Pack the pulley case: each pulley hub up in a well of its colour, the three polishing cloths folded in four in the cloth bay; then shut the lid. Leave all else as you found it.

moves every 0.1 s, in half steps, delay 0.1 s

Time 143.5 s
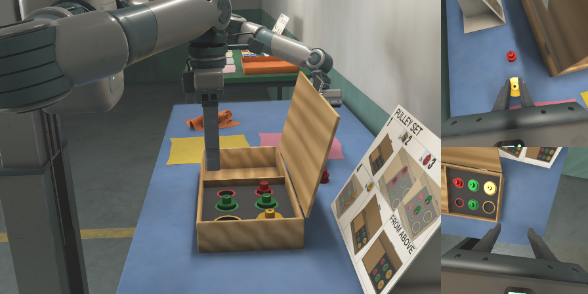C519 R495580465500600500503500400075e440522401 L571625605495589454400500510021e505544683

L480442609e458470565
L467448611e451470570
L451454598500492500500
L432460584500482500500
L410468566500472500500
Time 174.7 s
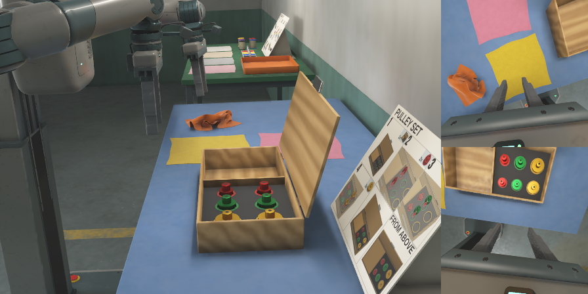C519 R460580519500600500502500400075e406521453 L481595664510599498482500402042e466534747

hold
hold
hold
hold
hold
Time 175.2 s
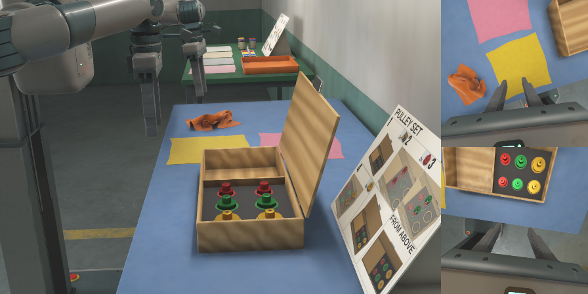C519 R460580519500600500502500400075e405521455 L481595663510599498482500402042e465534749

hold
hold
hold
hold
hold
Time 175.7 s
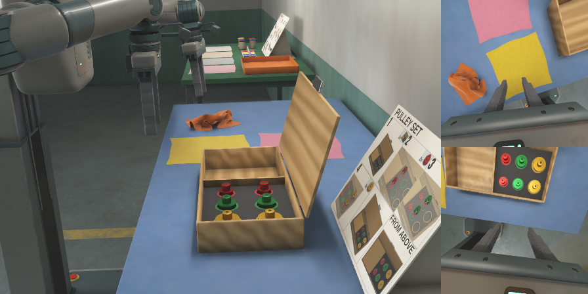C519 R460580519500600500502500400075e405521455 L481595664510599498482500402042e465533749

hold
R502500513 L501500501
R506504523 L506502500500498500500
R513510538 L513506498
R519514552500500500495 L518508498500496503500
R526518568 L525512497500494503500
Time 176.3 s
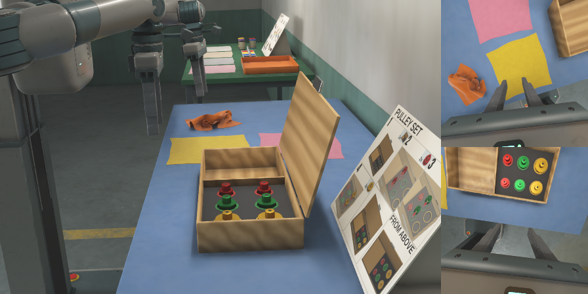C519 R461581523500600500502500400075e408521456 L482596663510599499482500402042e465534749

R532522582500500500496 L531514497500494503500
R536526600 L537516494500492503500
R536530614500500500496e641492562 L542518494500492503500
R534532626 L545520491500492503500
R528534628500500500495 L547520492499492504500
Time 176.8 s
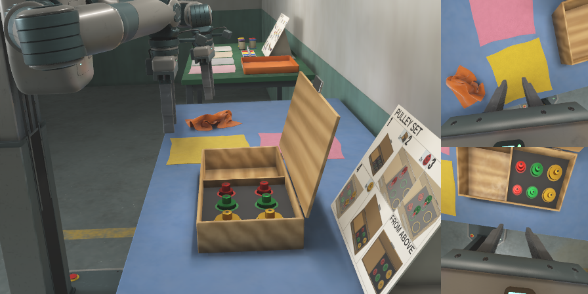C519 R468586540500600500502500400063e429520463 L489599662507600499487500401042e467536746

R517534631 L547520492499490504500
R507534633501500499495 L547520492500490503500
R497534634 L545522491501490504500
R490534636501500499496e621516616 L545522491501490504500
R487534636 L542524491500490503500
